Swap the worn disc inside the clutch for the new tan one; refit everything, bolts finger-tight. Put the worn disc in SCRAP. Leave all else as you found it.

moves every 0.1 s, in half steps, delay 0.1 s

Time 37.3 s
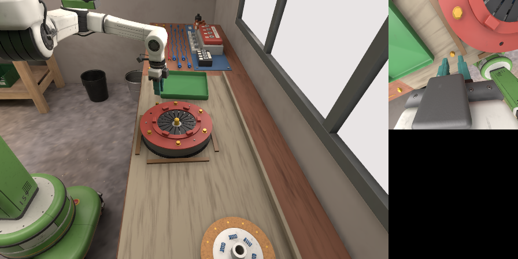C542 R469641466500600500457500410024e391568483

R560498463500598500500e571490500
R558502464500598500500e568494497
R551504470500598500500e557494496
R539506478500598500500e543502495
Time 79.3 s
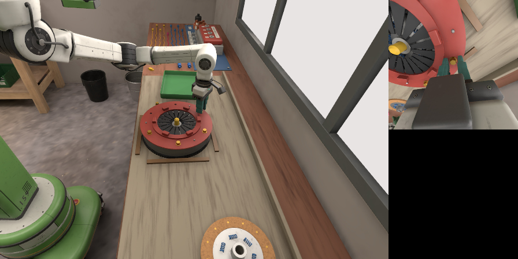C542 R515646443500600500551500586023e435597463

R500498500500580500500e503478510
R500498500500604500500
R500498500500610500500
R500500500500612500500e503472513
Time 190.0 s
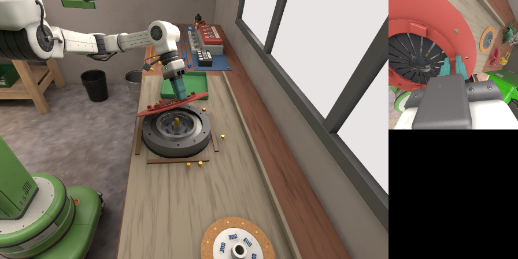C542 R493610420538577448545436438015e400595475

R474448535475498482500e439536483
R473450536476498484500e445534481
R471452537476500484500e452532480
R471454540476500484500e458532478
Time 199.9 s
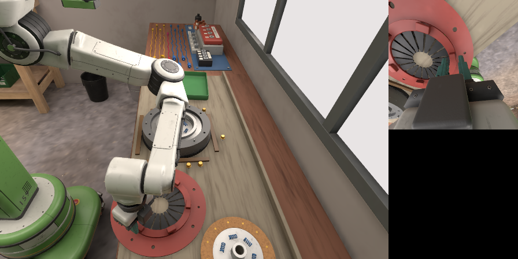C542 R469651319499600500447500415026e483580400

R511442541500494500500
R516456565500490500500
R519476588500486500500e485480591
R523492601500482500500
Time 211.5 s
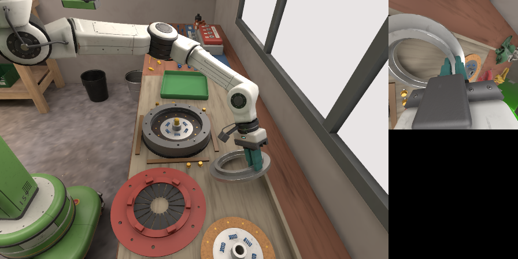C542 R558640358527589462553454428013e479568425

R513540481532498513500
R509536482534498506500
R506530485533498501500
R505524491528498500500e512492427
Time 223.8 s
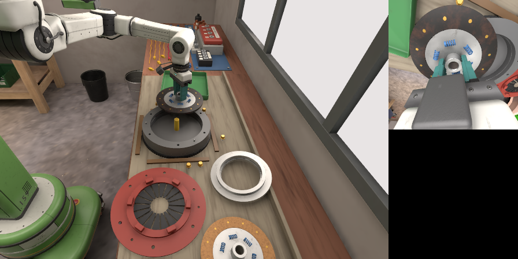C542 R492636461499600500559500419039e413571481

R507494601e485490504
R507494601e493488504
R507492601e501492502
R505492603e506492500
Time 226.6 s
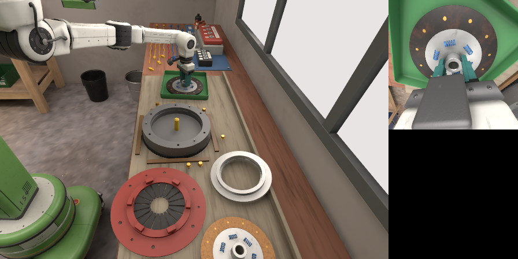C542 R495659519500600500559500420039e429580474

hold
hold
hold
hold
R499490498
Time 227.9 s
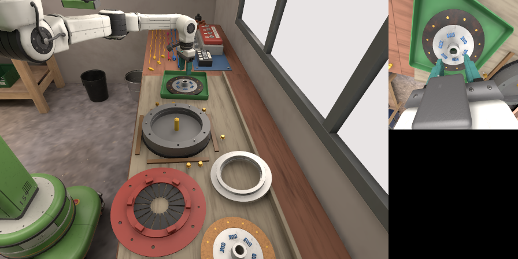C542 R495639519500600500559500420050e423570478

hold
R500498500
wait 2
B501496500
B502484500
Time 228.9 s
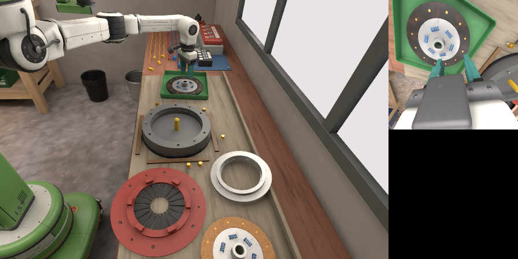C542 R498638501499600501560501420050e426570461

R498500501 B505462500
B503476500
hold
hold
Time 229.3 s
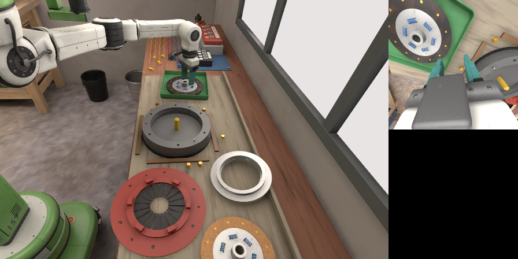C542 R499638490499600501560501420050e428570450

hold
hold
hold
hold
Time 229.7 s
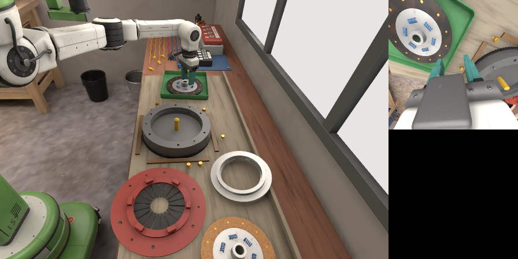C542 R499638490499600501560501420050e428570450

R502500487500500500504
R507500471
R512500443
R517498421
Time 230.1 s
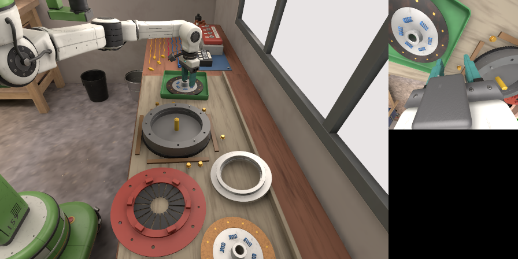C542 R500638484499600501560501420050e426571450

R520498402e485504504
R523500394e493504501
R524500391e503508497
R522500390e509510495
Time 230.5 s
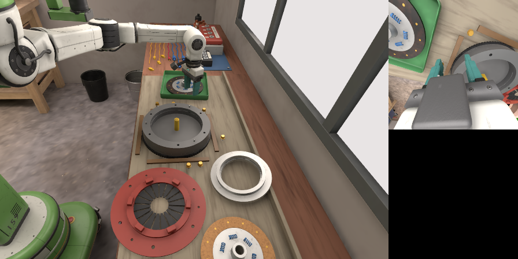C542 R505638463499600501560501420054e424572451

R522500390e516504494
R524500391
R525500390
R524502391
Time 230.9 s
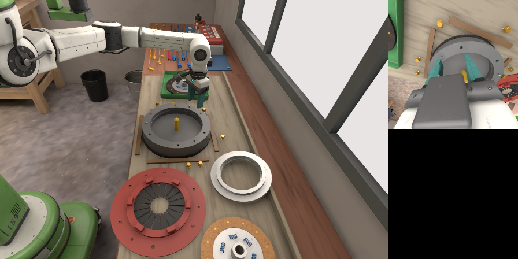C542 R510639440499600501560501420054e428574449

R524500391e538506483
R524500391e544500481
R525500390
R524500391
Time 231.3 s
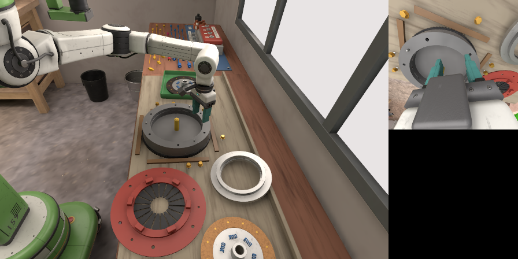C542 R515639417499600501560501420054e438575445

R524500391499500498500
R524500391e557504465
R524500391e559502461
R524498391e564502454
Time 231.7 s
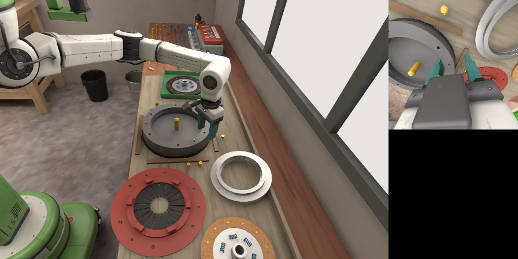C542 R520639392500600501560501420054e450576437

R522500390e562504450
R524500391
R524500391
R524500391
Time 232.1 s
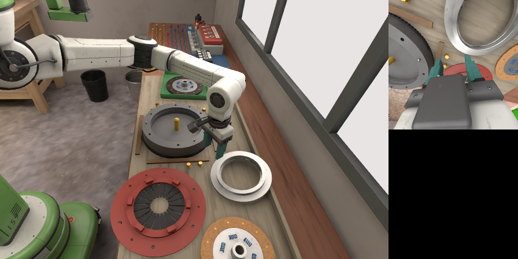C542 R525639369499600501560501420054e463577426

R524500391e559500430
R524500391e556496427
R524500391e555498420
R524500391e550500416
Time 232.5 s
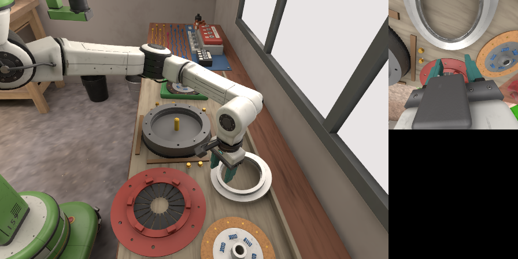C542 R530639349499600501560501420054e475577410

R524500391e544496416
R524500391
R524500391
R524500391
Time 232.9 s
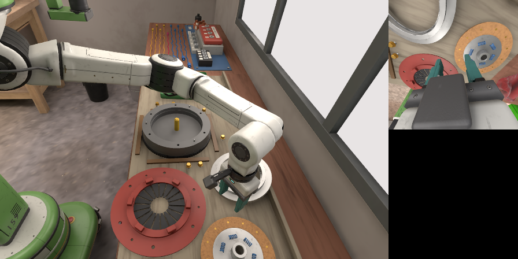C542 R536639323499600501560501420054e484577390

R522506395499500498500e525492403
R520516405
R516530429
R510544455
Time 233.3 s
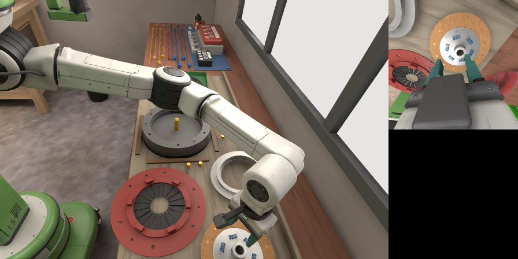C542 R539643307499600500560501420054e488577371

R505544481
R502534493
R502518499
hold
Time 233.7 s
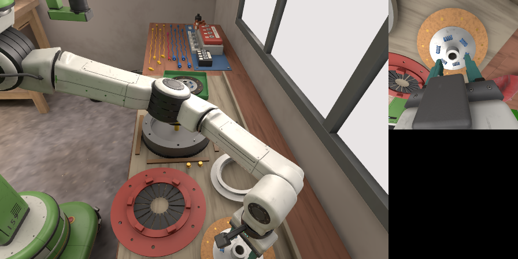C542 R540650304500600500560500420054e487580366

hold
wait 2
R497508503
R495518504
R498528504
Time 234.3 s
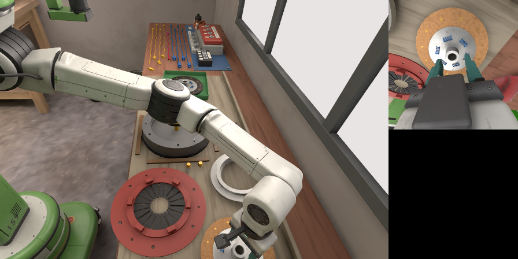C542 R539652304500600500560500420054e487582367

R500532503
R500532500
R499526498
R500518500
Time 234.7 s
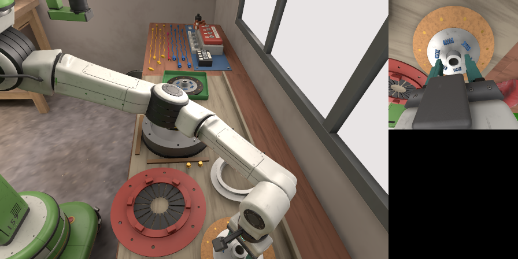C542 R539658304500600500560500420054e486585366

R500512500
R500506500
hold
hold
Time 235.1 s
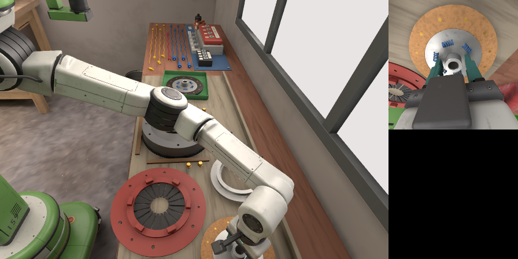C542 R539660304500600500560500420054e486586365

R498500501500500500460
R500500500500500500460
R500500500500500500460
R499498498500500500460
R497498500500500500460
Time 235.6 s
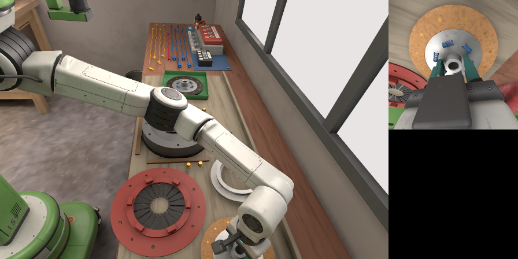C542 R539660304500600500560500420039e486586365

R500498500500500500490
R500498500500500500490
R500498500500500500490
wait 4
R500492500
R500486500
R500474500
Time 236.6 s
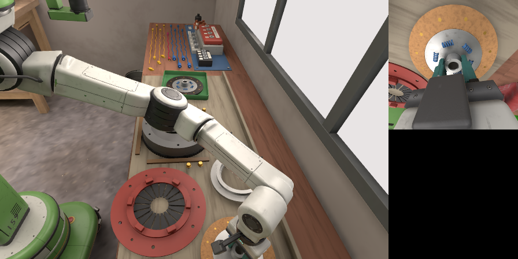C542 R539660305500600500560500420039e486586365

R499462498e508476509
R499450498
R500434500
R500426500
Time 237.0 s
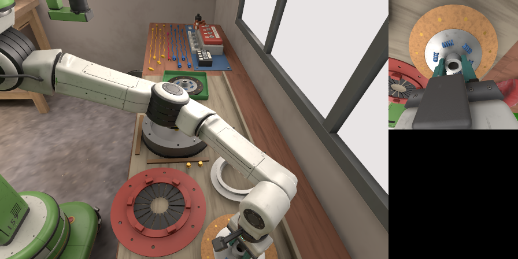C542 R539653304500600500560500420039e487581367

R501428502
R498432501
R497434505
R486452530e501478541
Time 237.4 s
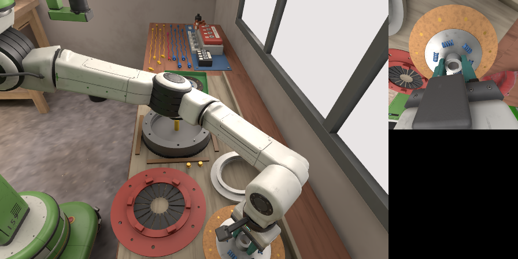C542 R539638305500600500560500420039e488575370

R477470556e494488568
R468486580e485500588
R463492589e476506599
R461496593e470508598
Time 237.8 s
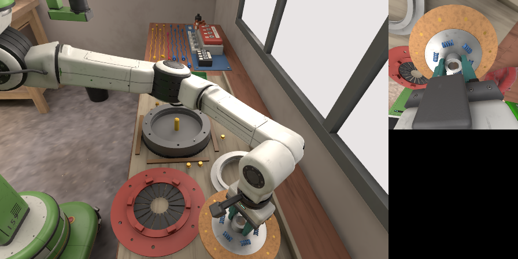C542 R534634317500600500560500420039e486574387

R461496593e465508595
R461496593e461506590
R461496593e456506587
R461496593e450504587
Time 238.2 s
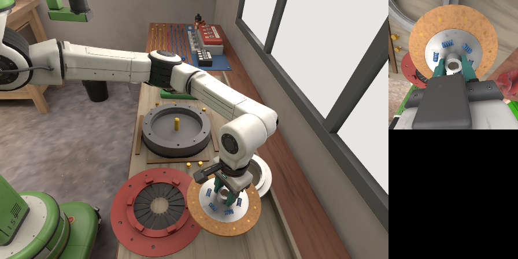C542 R525634339500600500560500420039e477576406

R461496593e448502581
R461494593e445498578
R462494592e441500573
R462494592e436498573
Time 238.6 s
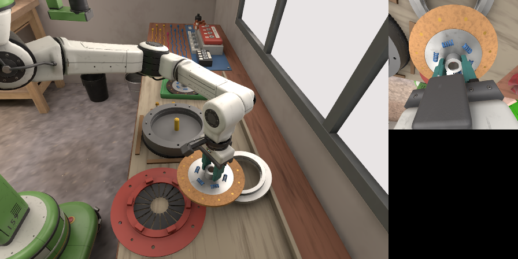C542 R517634358500600500560500420039e465577423

R462496592e433498567
R461496593e431494564
R459494592e428496558
R461494590e426494555
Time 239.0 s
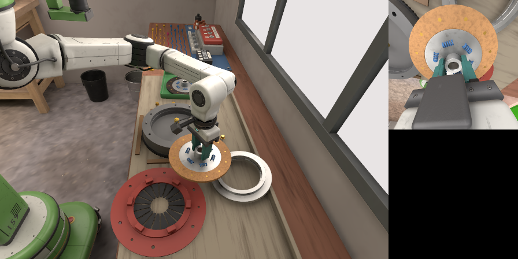C542 R510635375500600500560500420039e451577436

R462494592e425492550
R462494592e424490546
R462494592e420494541
R461494590e423490536
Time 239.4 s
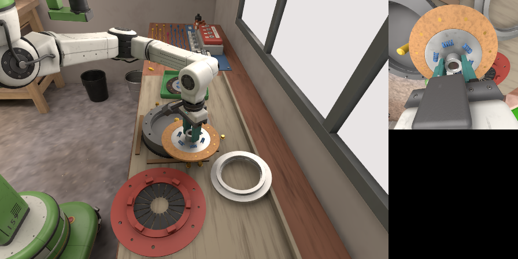C542 R502634395500600500559500420039e434576446

R462496592e424494530
R462494592e425492526
R463494589e431488521
R468498577e440490516
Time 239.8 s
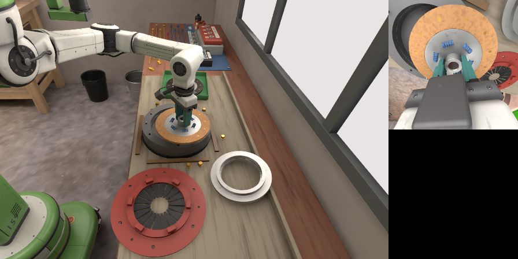C542 R494634414500600500559500420039e419574452

R475502560e454496510
R486508536e473502505
R493510516e488504502
R498506504e497504500
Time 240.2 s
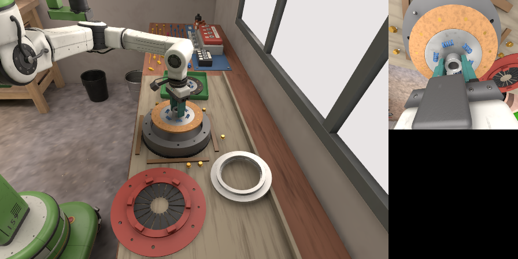C542 R490637425500600500560500420039e412575453

hold
R499494498
hold
hold
hold
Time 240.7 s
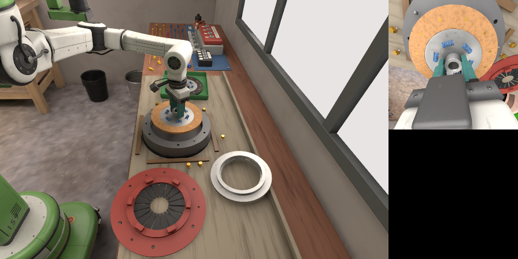C542 R490637425500600500560500420039e412575453

R500500500
R502508499
R500510497
R500508497
R500508500
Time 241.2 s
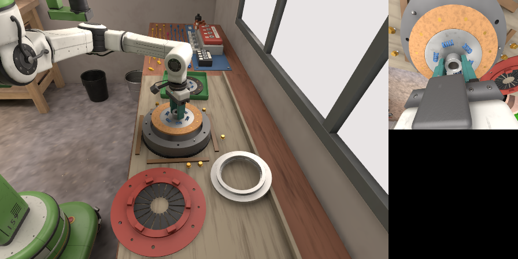C542 R490640425500600500560500420039e412577452

R500510500
R500516500
R501524502
R501526502e500510497
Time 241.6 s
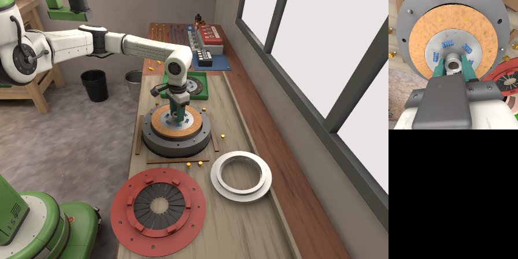C542 R490644424499600500560500420039e412579452

R501526502e500510497
R501526502e500510497
R501524502e502512496
R501522502e502512496
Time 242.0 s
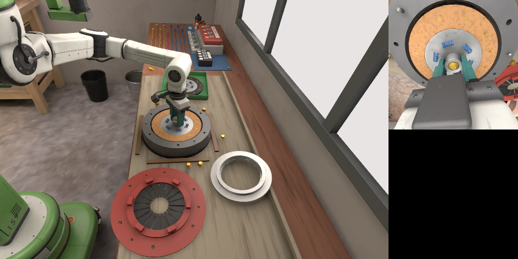C542 R490650424500600500560500420039e412582451

R500520500e502512496
R500514500e500508497
R501506502e502502499
R501500502
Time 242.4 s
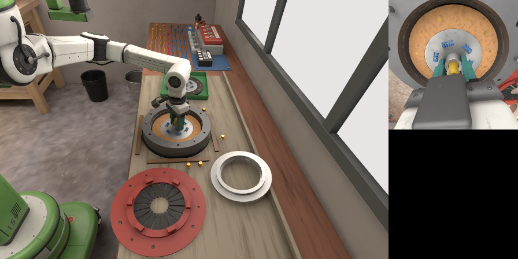C542 R490655424500600500560500420039e412584450

hold
hold
R500494500
hold
hold
hold
R500500500500500500511
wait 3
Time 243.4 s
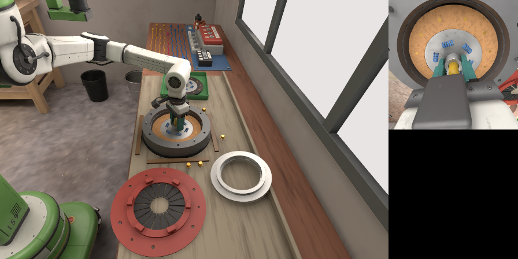C542 R490655425500600500560500420039e412584450

hold
hold
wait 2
R500488500
R500474500
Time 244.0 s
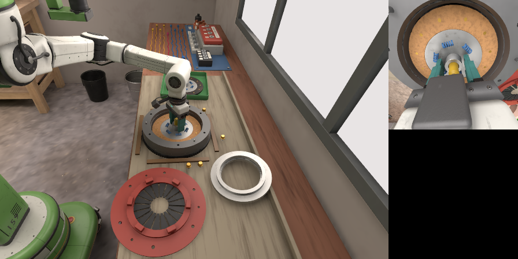C542 R490655425500600500560500420050e412584450

R500450500
R503436497500500500474
R516438484
R535450468e546472498
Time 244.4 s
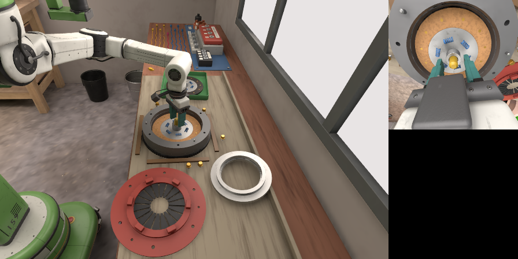C542 R490644424500600500560500420050e414579451

R560470447502496499500e573482488
R578490434500492497500e592496475
R586500425500486494500
R587500424500482494500
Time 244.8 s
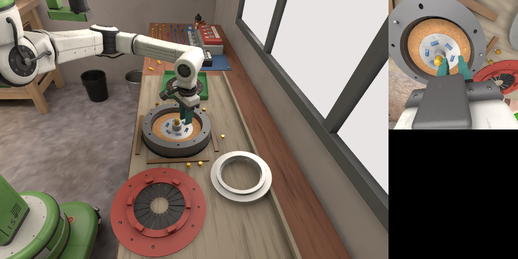C542 R504639413501600500563500422024e431577447

R587500424499480493500
R587498424499480493500
R587498424501480492500e584498448
R587498424501480492500e580496443
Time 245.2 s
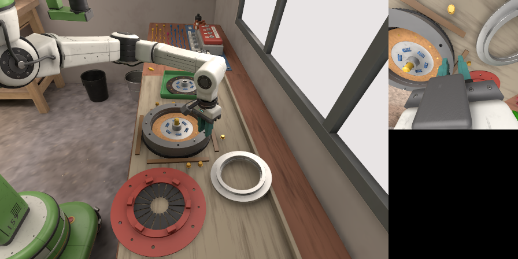C542 R524639395506600501574496433024e450578437

R586500425498480491500e578498437
R586500425498480491500e574498433
R587500427499480490500e572498427
R589498425498480491500e569494421
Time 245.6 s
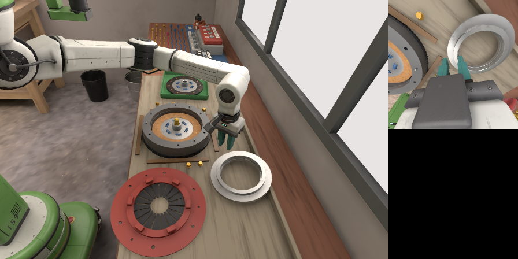C542 R540639381510599501582492444024e466578422

R587498424498480491500
R586500428498482491500
R578506434499484493500
R566516447499488496500
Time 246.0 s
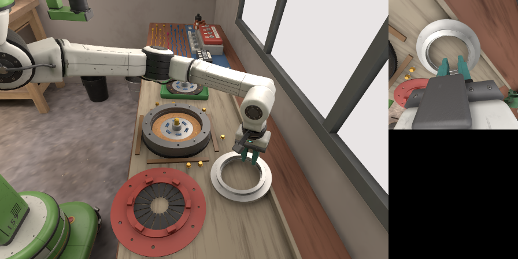C542 R558640366515599501589487456024e479577403

R544524468
R522526489500498497500
R508518501500500497500
hold
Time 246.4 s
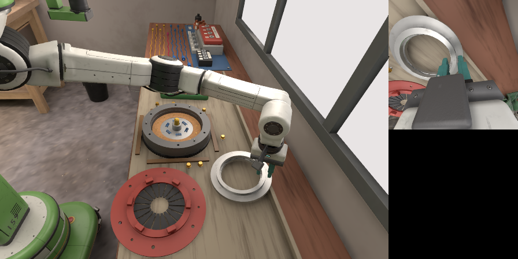C542 R566644360516599502590486460024e482578394

hold
hold
hold
R499506498
R500516497
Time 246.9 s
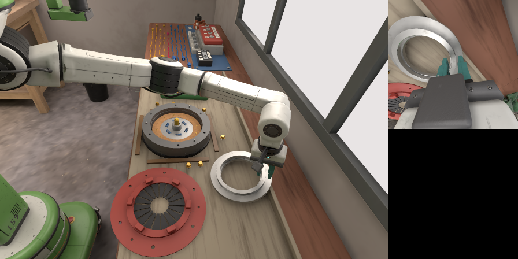C542 R566645360517599502590485459024e482578394

R503526497
R506532500
R504528502
R503520500
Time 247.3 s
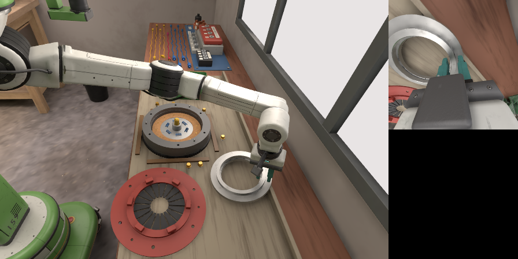C542 R567651359517599502590485459024e482581392

R502514499
R502510499
R500506500
hold
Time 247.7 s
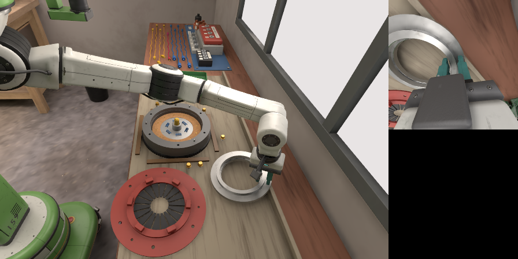C542 R567653359517598502590485459024e482582391

hold
R500504500500500500476
hold
hold
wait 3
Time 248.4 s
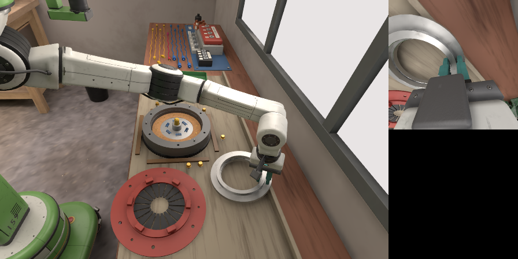C542 R567653360517598502590485460014e482582391

hold
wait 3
R500498500
R500492500
R498484501495502497500e494490524
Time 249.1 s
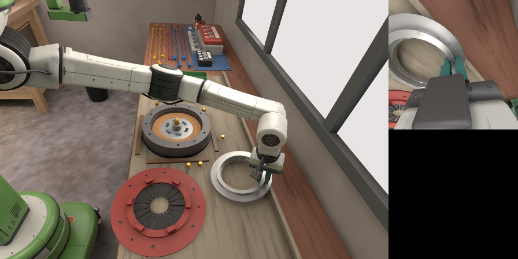C542 R567653359517598501590485460014e482582391

R495474504489502491500e483496545
R492460506481502484500
R488450510479504478500
R482434513478502471500
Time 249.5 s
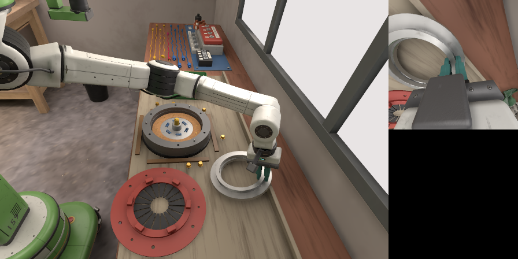C542 R566648360526596490588472461014e476584403

R476430515482502466500
R470432514483502464500e427524587
R466436516485500463500e427524577
R462440517485500463500e422528569
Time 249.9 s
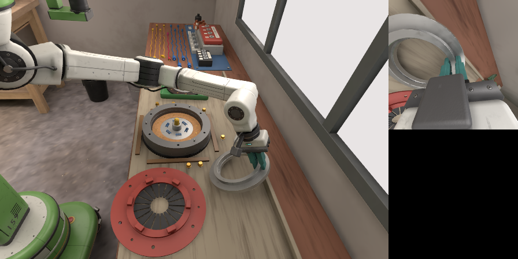C542 R559635364553582478575443467014e462590421

R460442518483502464500e416534558
R457448520484502466500e412542548
R456452522484500466500e407546539
R450456521483500464500e402552530
